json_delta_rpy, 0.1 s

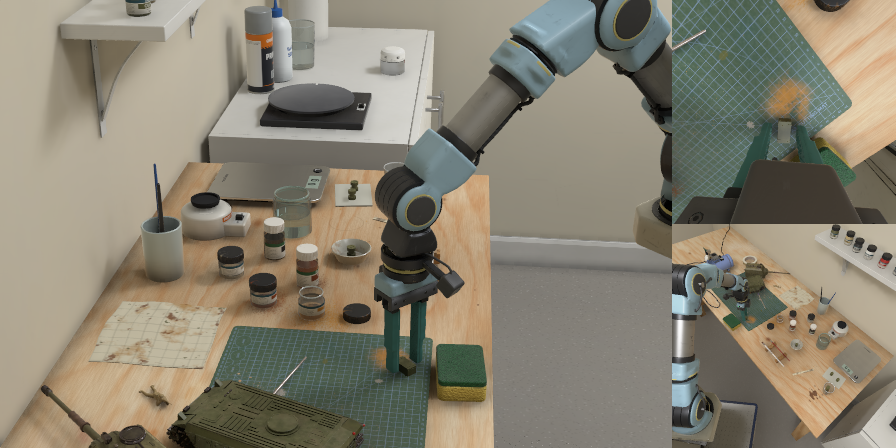R 720 -204 23, 0 0 -100, -100 4 0, 31. Camera 1531 694 822, -55 -71 -44, -79 61 -1

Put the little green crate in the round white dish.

{"arm": {"grip": 0.35}}
